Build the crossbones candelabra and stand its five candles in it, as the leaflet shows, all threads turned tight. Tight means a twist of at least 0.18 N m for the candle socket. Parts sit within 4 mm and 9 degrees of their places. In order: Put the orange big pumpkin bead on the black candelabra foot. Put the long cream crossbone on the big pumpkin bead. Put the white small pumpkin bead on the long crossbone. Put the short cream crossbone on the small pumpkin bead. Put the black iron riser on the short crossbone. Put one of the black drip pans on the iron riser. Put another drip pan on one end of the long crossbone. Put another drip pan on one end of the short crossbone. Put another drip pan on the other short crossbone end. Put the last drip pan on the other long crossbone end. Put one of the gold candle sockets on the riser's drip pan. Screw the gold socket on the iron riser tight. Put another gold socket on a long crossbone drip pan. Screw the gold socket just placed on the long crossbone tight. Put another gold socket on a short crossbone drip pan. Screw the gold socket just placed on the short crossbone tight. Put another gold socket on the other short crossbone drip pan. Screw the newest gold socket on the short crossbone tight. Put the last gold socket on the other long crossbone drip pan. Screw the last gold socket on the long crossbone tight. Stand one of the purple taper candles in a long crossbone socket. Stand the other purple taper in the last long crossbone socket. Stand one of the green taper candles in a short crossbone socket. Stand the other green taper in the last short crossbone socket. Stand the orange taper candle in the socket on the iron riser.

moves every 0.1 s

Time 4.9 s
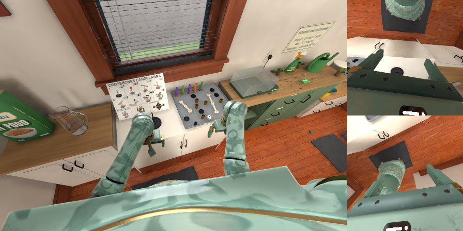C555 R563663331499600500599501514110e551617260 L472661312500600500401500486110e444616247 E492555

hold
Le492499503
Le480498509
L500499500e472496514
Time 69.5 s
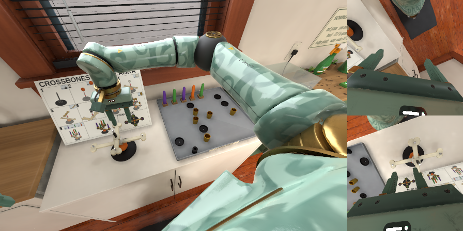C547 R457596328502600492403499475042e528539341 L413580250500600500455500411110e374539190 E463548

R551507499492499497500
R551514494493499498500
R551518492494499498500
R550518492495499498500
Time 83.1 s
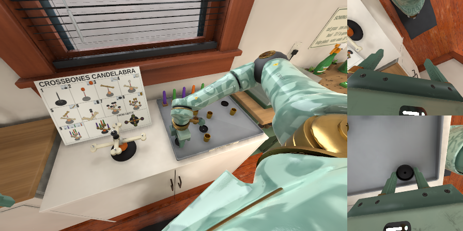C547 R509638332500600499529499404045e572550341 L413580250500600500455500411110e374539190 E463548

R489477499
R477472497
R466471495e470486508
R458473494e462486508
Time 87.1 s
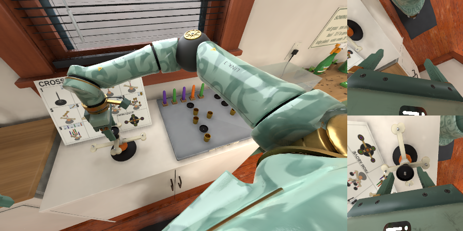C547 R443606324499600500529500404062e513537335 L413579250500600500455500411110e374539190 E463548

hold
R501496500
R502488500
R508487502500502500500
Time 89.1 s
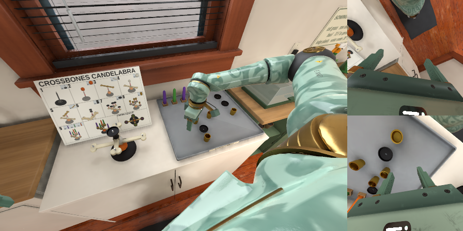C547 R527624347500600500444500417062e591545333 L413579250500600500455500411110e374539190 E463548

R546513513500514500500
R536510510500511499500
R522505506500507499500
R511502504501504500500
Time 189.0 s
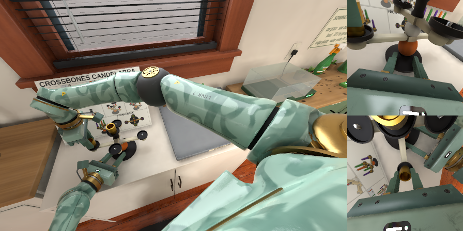C547 R419617319499600500527500404029e490550317 L440637318528530591596500471041e425616196 E463548

R500500501499551499500e500507499
R500500501499551500500
R500500501499551500500
R500500501499551500500
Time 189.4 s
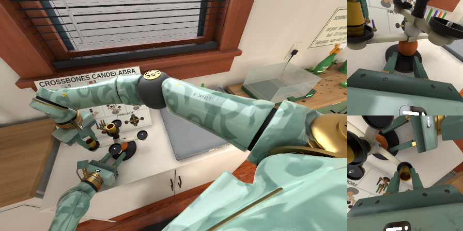C547 R419617319500600501451500413029e490552317 L440637318528530591596500471041e425616196 E463548

R500500501499551500500
R500500501499551500500
R500500501499551500500
R500500501499551500500
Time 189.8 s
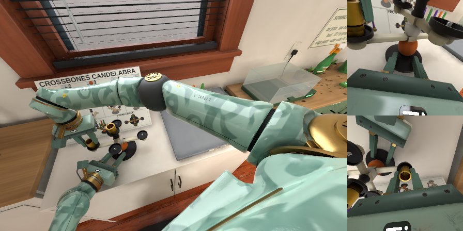C547 R419617319500600501404501472029e490554317 L440637318528530591596500471041e425616196 E463548

R500500501499551500500
R500500501499551501500
R500500501499551501500
R500500501499551500500
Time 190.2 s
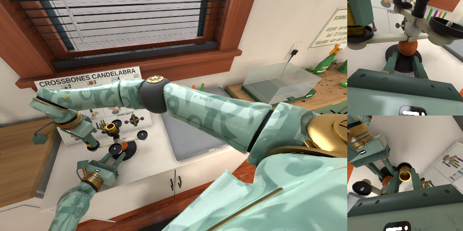C547 R419617319500600500412500547029e491556317 L440637318528530591596500471041e425616196 E463548

R500500501499551500500e501509499
R500500501499551500500
R500500501499551500500
R500500501499551500500
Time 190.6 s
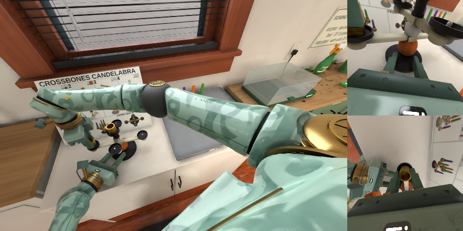C547 R419617318500600500470500595029e491559316 L440636318528530591596500471041e425616196 E463548

R500500501499551500500
R500500501499539500500
R500500501499518500500
hold
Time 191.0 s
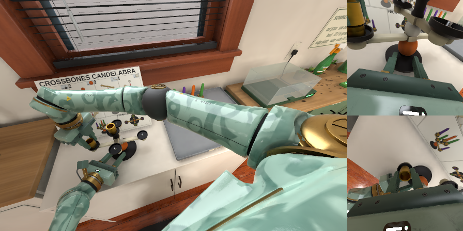C547 R419617318500600500524500597029e491561316 L440636318528530591596500471041e425616196 E463548

hold
R500500501500500500510
hold
hold
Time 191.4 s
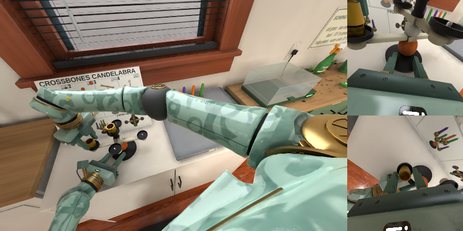C547 R419617319500600501525499597039e491560316 L440636318528530591596500471041e425616196 E463548

hold
R499501501499496500500
R499501501500478500500
R500500500500459500500
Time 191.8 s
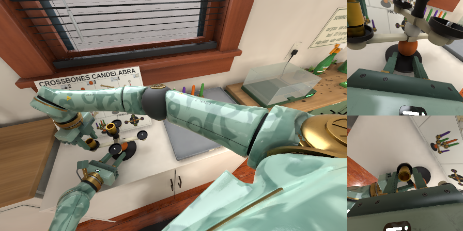C547 R419617319500600500511500599039e491560315 L440636318528530591596500471041e425616196 E463548

R500500500500450500500
R500500501501449500500
R500500501501449501500
R500500500500449500500
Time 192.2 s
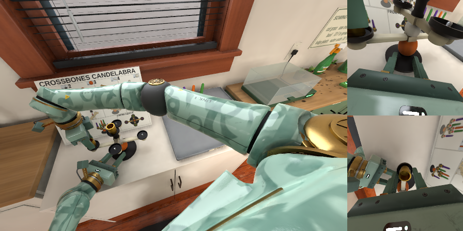C547 R419617319500600500439499579039e491557317 L440636318528530591596500471041e425616196 E463548

R500500500500449500500
R499500500500449500500
R500501501501449500500
R500500501501449501500
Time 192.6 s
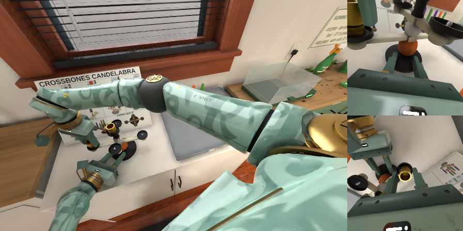C547 R419617319500600500401500513039e490554317 L440636318528530591596500471041e425616196 E463548

R500500501500449501500e500499501
R500501501500449500500
R500501500501449500500
R499500500501449500500
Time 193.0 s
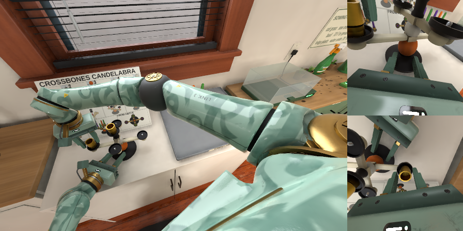C547 R419617319500600500420500440039e490553317 L440637318528530591596500471041e425616196 E463548

R500500501500449500500
R500500501500449500500
R500500501500449501500
R499500500500449501500
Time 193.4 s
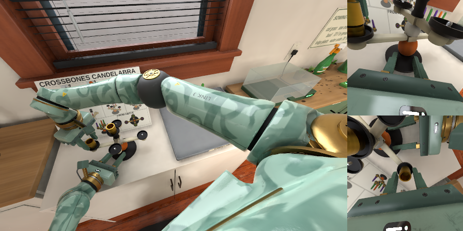C547 R419617319500600500485500401039e490551317 L440637318528530591596500471041e425616196 E463548

R499500501501449500500
R500500501501449500500
R500500500500449500500
R500501500500449500500
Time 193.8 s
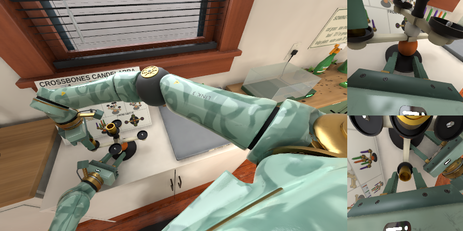C547 R419617319500600500559500419039e490549317 L440637318528530591596500471041e425616196 E463548

R500500501500449500500
R500500501500449501500
R500500500501449501500
R500501500501449500500
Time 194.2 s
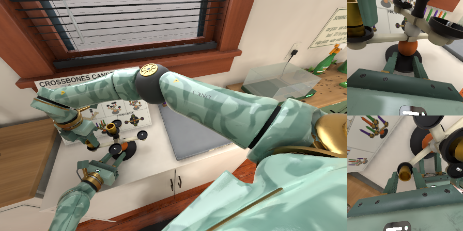C547 R419617319499600500599501484039e490547317 L440637318528530591596500471041e425616196 E463548

R499500501500449500500
R499500501500452500500
R500500501500470500500
R500501501500490500500
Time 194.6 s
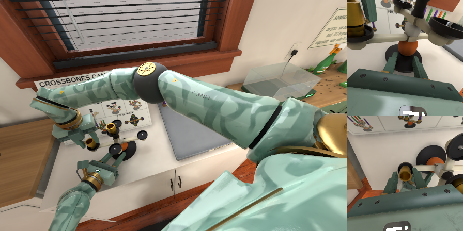C547 R419617319500600500588500547039e489546316 L440637318528530591596500471041e425616196 E463548

R500501501
hold
R500500500500500500461
hold
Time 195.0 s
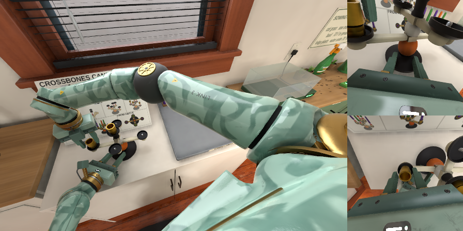C547 R419617319500600500588500548032e489546316 L440637318528530591596500471041e425616196 E463548

R501500501
hold
R500501501500504500500e501504501
R500501501500522500500
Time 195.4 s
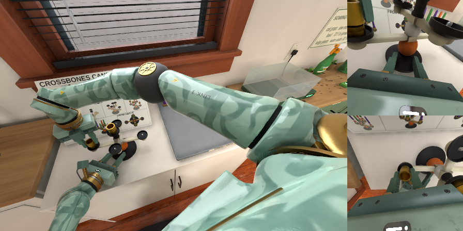C547 R419617319500600500589500546029e489547316 L440637318528530591596500471041e425616196 E463548

R500500501499541500500
R500500501499549500500
R500500501499551500500
R500500501499551500500
